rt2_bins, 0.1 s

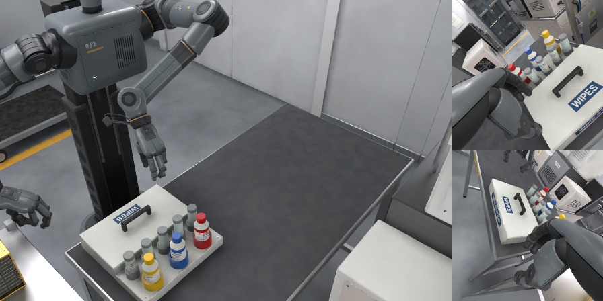R 421 -464 168, 1 -1 -100, 64 77 -1, 45, tips 17 16 123, 26 77 124, 6 78 124, -13 40 67. L 470 -109 177, 2 -1 -100, -100 10 -2, 54, tips 17 -11 124, 27 -82 125, 6 -82 125, -13 -40 67. Base. Camera 1349 -598 1039, -58 52 -63, 67 74 0

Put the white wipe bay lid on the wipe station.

0 128 128 128 128 128 128 137 128 128 128 128 128 128 128 128 128 128 128 128 121 142 134 129 128 125 102 128 128 128 128 127 128 128 127 128 128 128 128 128 128 128
